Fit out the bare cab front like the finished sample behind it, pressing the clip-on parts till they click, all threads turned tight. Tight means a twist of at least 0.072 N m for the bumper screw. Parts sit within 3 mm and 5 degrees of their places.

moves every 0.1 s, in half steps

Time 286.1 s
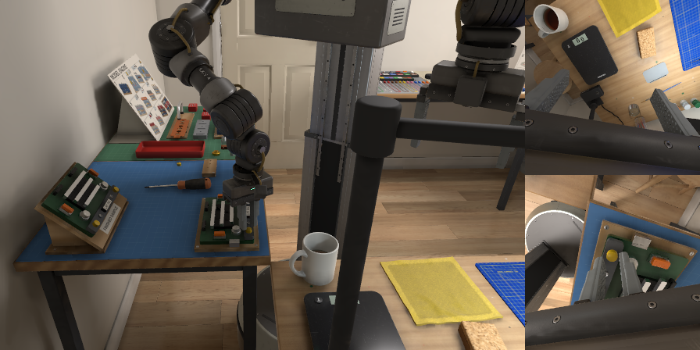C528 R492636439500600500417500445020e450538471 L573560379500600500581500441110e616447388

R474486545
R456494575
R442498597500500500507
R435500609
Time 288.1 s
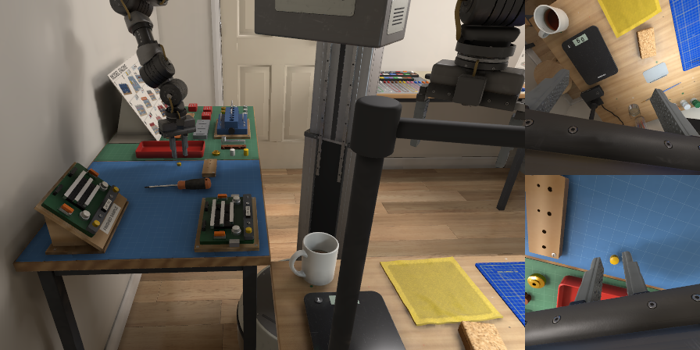C528 R430638540500600500417500445027e399520569 L573560380500600500581500441110e616447388

R478518536e506494526
R490510514e502498509
hold
hold
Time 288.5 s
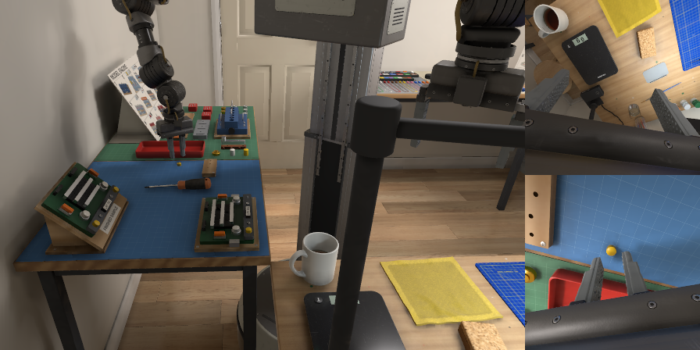C528 R428640544500600500417500445027e399520572 L573560380500600500581500441110e616447388

hold
hold
hold
hold
R502500499
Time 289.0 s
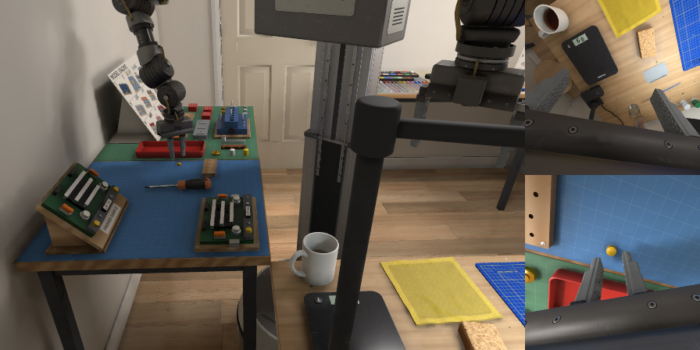C528 R428640543500600500417500445027e399520572 L573560380500600500581500441110e616447388

hold
hold
hold
R502514499
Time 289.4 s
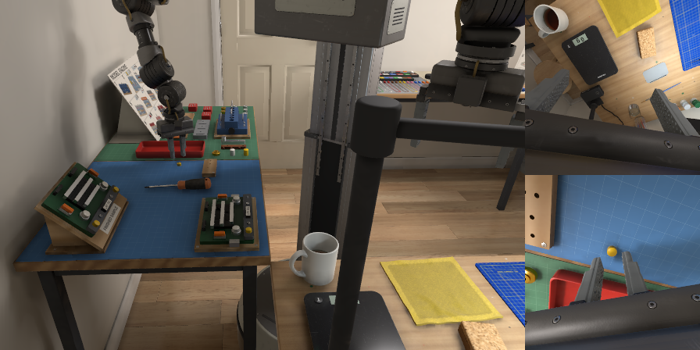C528 R429640543500600500417500445027e399520572 L573560380500600500581500441110e616447388

R503528497
R502534499
R502530499
R500522500
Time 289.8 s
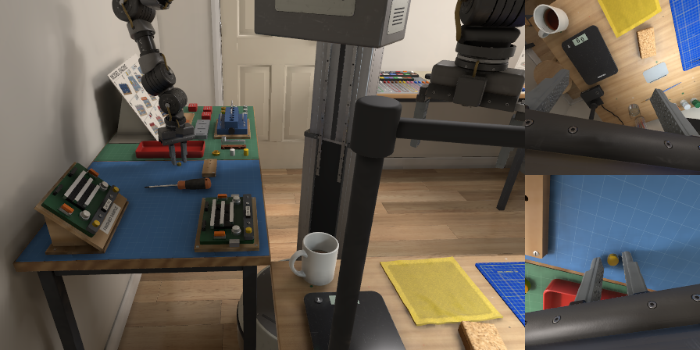C528 R429646543500600500417500445027e400524569 L573560380500600500581500441110e616447388

R500514500500500500473
R500506500
hold
hold
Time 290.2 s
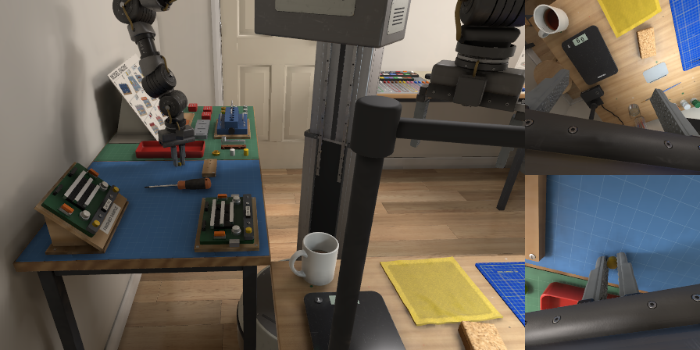C528 R429648543500600500417500445014e400526568 L573560380500600500581500441110e616447388

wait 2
R500498500
R502484499
R505466495500498500500
R521446476498490500500
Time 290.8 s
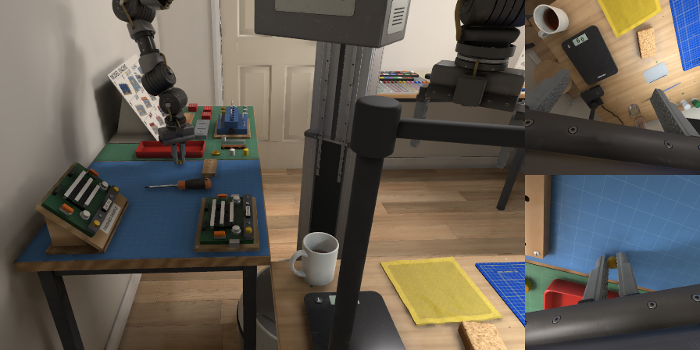C528 R430644543500600500417500444014e400524569 L573560380500600500581500441110e616447388

R538436458500484500500
R560448435500476500500
R577470419500472500500e492532401
R586488408502470500500
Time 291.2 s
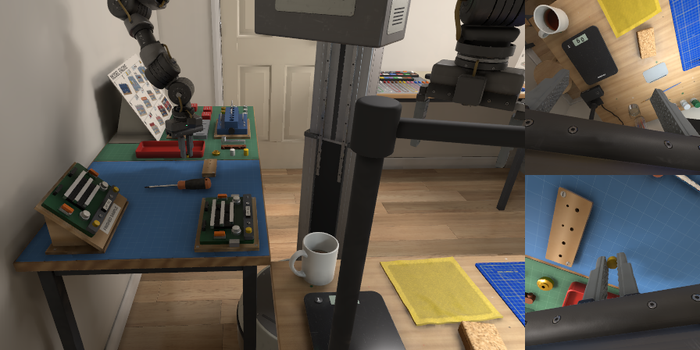C528 R441634531500600499426499433014e398524560 L573560380500600500581500441110e616447388

R584496406502470500500
R584500406500470500500
R585500410500470500500
R585500410500470500500
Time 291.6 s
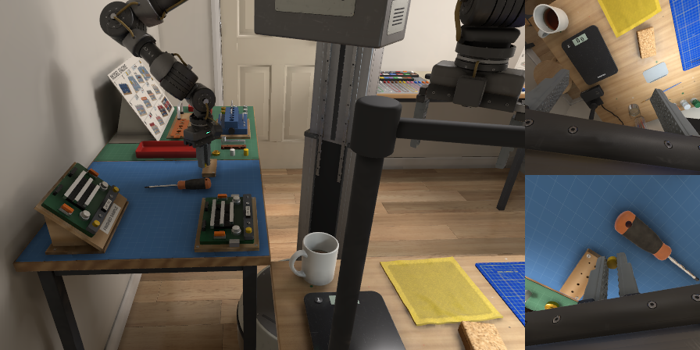C528 R457634513500600500442500419014e403535531 L573560379500600500581500441110e616447388

R584500408500470500500e565530345
R584500406500470500500
R586500408502470500500
R586500408502470500500
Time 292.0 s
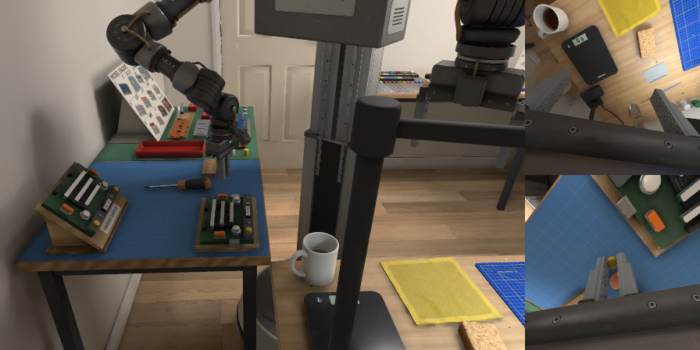C528 R474634494500600500460500408014e417540502 L573560379500600500581500441110e616447388

R582500414500470500500
R568504429500474500500
R551508445498480500500
R529514468499486498500
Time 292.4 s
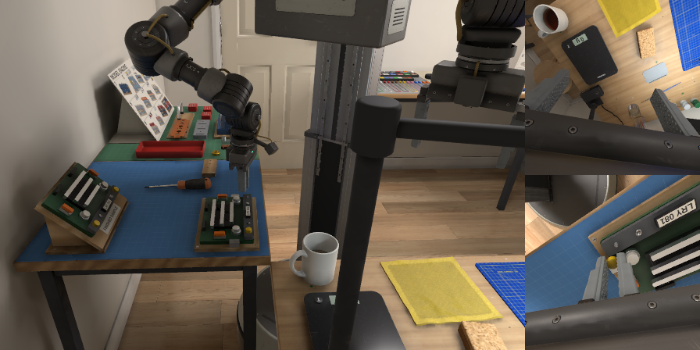C528 R489635479500600500477500403014e432542486 L573560379500600500581500441110e616447388

R511516488
R500510498500498500500
hold
R500500500
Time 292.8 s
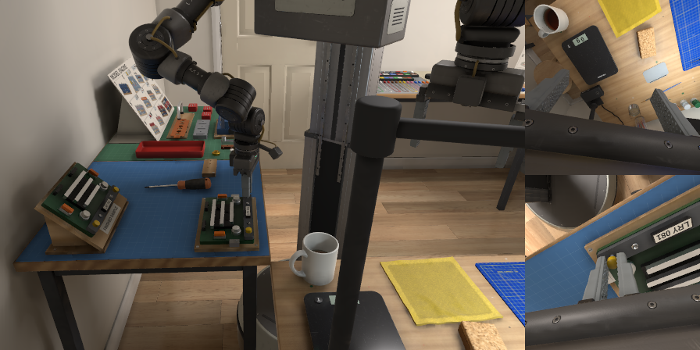C528 R490637477500600500480500402014e434543485 L573560380500600500581500441110e616447388

hold
hold
R502500500
hold
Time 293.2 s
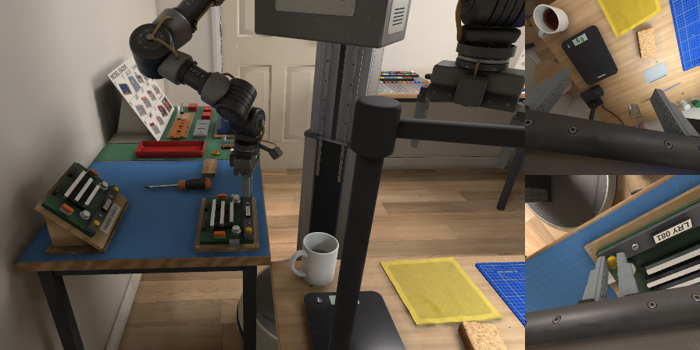C528 R490637477500600500480500402014e434543485 L573560380500600500581500441110e616447388

R502502500
R502504500
R502506500
R500508500
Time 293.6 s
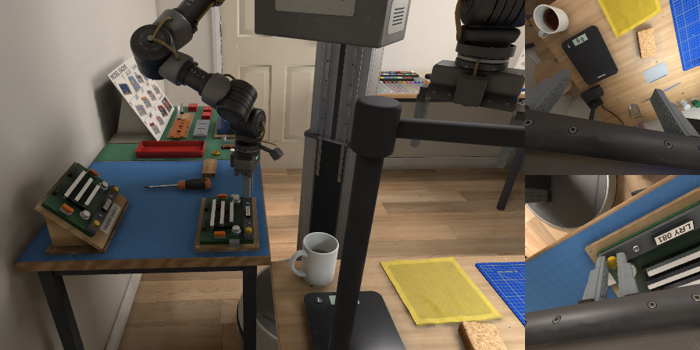C528 R491638477500600500480500402014e434543485 L573560380500600500581500441110e616447388

R500510500
R498514500
R500518500
R500522500
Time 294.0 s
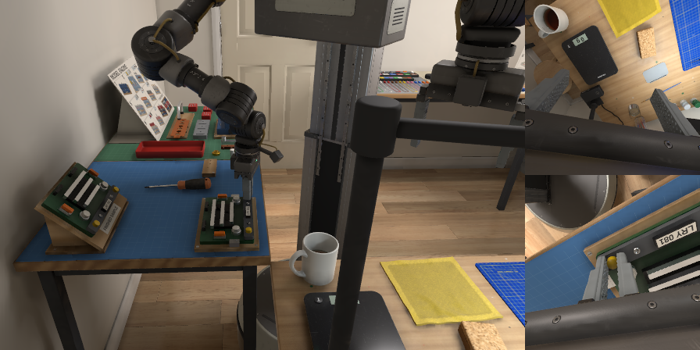C528 R491639477500600500480500402014e435544486 L573560380500600500581500441110e616447388

hold
R500522500
hold
hold
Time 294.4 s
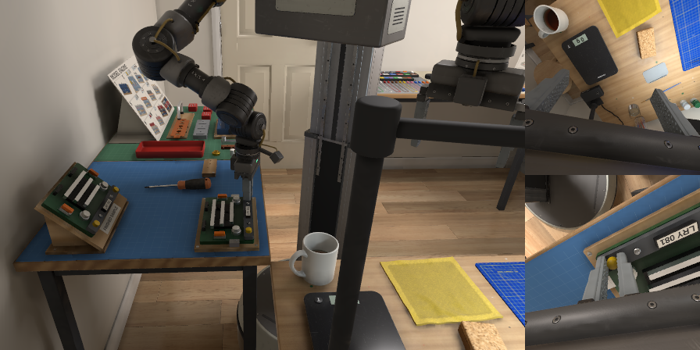C528 R491640477500600500480500402014e435544486 L573560380500600500581500441110e616447388

hold
R500508500
R500500500
R500498500
R500496500
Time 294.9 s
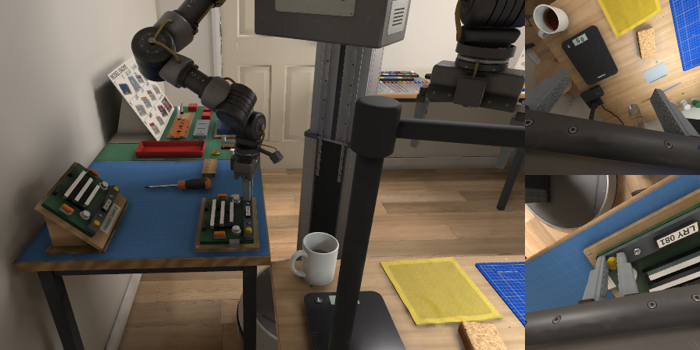C528 R491640477500600500480500402014e435545486 L573560379500600500581500441110e616447388

hold
hold
R500496500500500500510
R500496500500500500506
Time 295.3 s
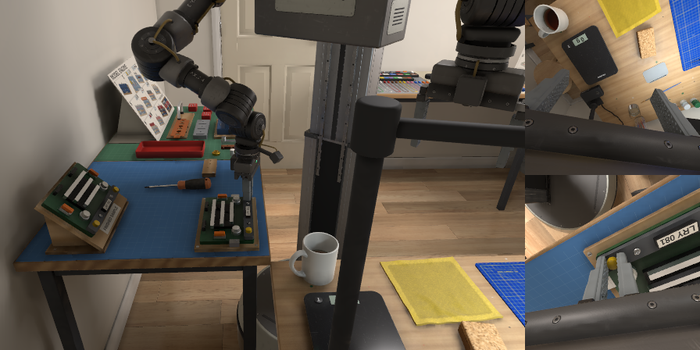C528 R491640477500600500480500402014e435544486 L573560380500600500581500441110e617447388

hold
hold
R500490502
R500470502
